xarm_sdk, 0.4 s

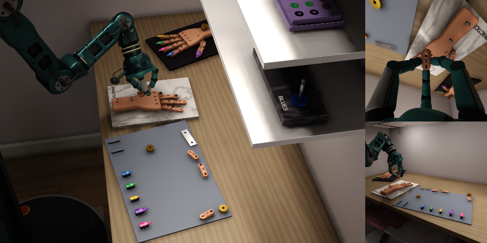R 451 135 131, 25 6 -97, -4 100 5, 22, tips 0 -19 152, 17 10 152, -16 9 152. Base. Camera 336 -1238 1389, 12 69 -72, 99 -16 0
arm.set_servo_cartesian([451.1, 134.9, 131.3, 177.1, 14.5, -178.4])
arm.set_gripper_position(126)
arm.move_thumb(0.0, -19.0, 152.2)
arm.move_index(17.1, 9.9, 151.8)
arm.move_middle(-16.4, 9.5, 151.9)
base.move(0.0, 0.0, 0.0)

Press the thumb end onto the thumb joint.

arm.set_servo_cartesian([471.1, 230.8, 131.4, 179.5, 5.5, -169.5])
arm.set_gripper_position(40)
arm.move_thumb(0.0, -13.3, 150.0)
arm.move_index(10.1, 6.4, 148.8)
arm.move_middle(-9.8, 6.3, 149.0)
base.move(0.1, 0.0, 0.0)
